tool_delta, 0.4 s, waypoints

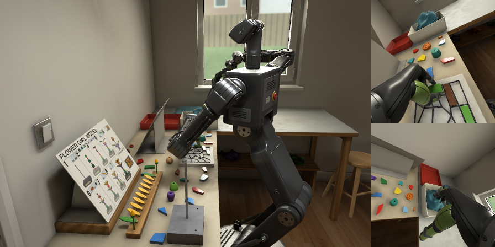R 225 321 1729, 0 100 0, -82 0 58, 96, tips 15 -12 123, 21 106 124, 4 106 125, -13 107 122, -28 104 102. L 62 618 1483, 19 98 3, 14 0 -99, 12, tips 15 -26 125, 16 -62 126, 7 -44 68, -10 -42 60, -21 -41 55. Base. Camera 1438, -1 31 95, 100 2 0

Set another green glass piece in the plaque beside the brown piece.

R500500500500500500500 L497500511500500500488t500495499i501506499m500500500r500500500l500500500 B500500500
